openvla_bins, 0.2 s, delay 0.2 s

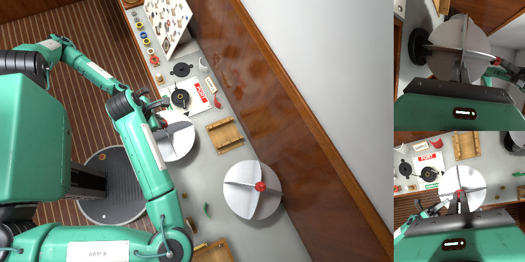R -125 -34 776, 32 15 93, 39 88 -28, 6. L -188 -40 949, 74 64 -21, 1 -32 -95, 2. Base. Camera 1021, 1 -32 -95

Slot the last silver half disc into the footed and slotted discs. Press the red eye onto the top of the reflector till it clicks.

128 131 134 128 128 128 0 128 128 128 128 128 128 0 128 128 128
